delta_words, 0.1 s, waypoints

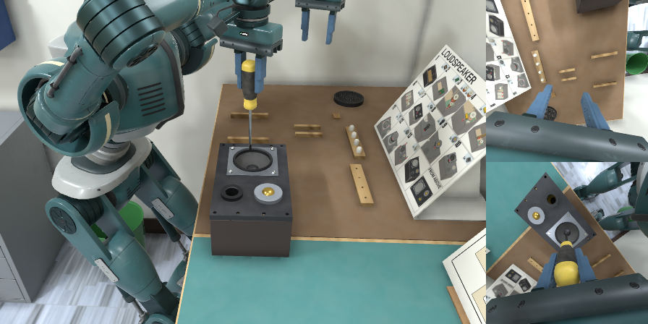R 15 349 776, 0 100 0, -86 0 52, 29. L 187 346 1053, 1 100 -1, -90 1 43, 52. Base. Camera 656, 0 57 82, 100 0 0

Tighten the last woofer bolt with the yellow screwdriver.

R right 20 down 7 away 20 ccw 45 close 29 L right 0 B500501500
